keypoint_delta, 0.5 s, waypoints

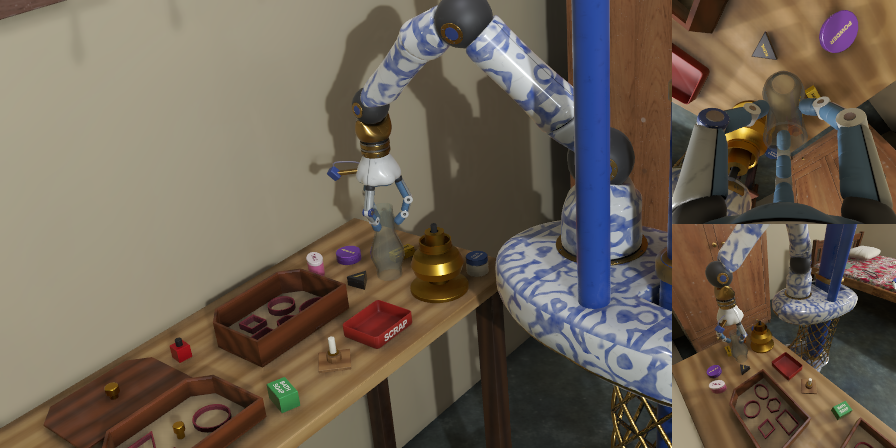R -11 846 1751, -1 100 1, 51 0 86, 41, tips 0 -27 146, 25 13 146, -25 14 147. Base. Camera 978, -6 43 90, 99 13 0

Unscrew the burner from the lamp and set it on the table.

R505447495490500491510500510t500493501i505504500m495503500 B500500500
